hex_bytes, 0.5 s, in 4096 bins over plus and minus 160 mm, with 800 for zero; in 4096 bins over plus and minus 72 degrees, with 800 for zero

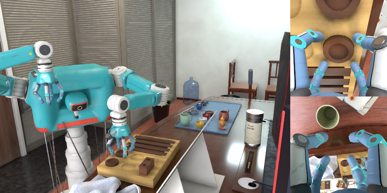R -414 284 1028, 0 100 1, 98 0 21, 51, tips 0 -32 123, 32 0 123, 0 32 123, -32 0 123. L -118 509 981, 1 100 0, -94 1 -35, 63, tips 0 38 123, 41 0 123, 0 -38 123, -42 0 123. Base. Camera 564, -1 26 96, 100 3 0

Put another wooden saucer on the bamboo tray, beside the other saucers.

8008008008008008009828008008008008008008008008008008008006654A86C87F27FC7227EC8008008007E7800801800800800819800801800800800
